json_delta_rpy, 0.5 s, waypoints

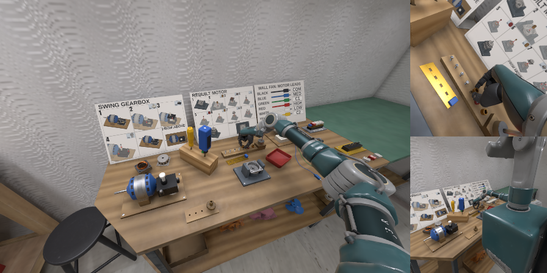R 684 -319 875, 3 3 -100, 79 61 4, 2, tips 15 34 124, 16 59 125, 6 44 71, -10 40 63, -21 39 57. Base. Head -9 36. Camera 141 -18 1363, 80 -12 -59, -16 -99 0

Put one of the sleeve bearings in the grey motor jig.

{"arm": {"position": {"x": 0.0, "y": 0.1, "z": 9.9}, "grip": 0.00, "thumb": {"thumb_x": 0.6, "thumb_y": 5.5, "thumb_z": -1.5}, "index": {"index_x": 0.4, "index_y": -3.6, "index_z": -0.9}, "middle": {"middle_x": 0.0, "middle_y": -0.1, "middle_z": -1.3}, "ring": {"ring_x": 0.0, "ring_y": 1.0, "ring_z": -1.6}, "little": {"little_x": 0.4, "little_y": 0.4, "little_z": -0.6}}, "base": {"forward": 0.0, "left": -0.1, "turn_left": 0.0}}
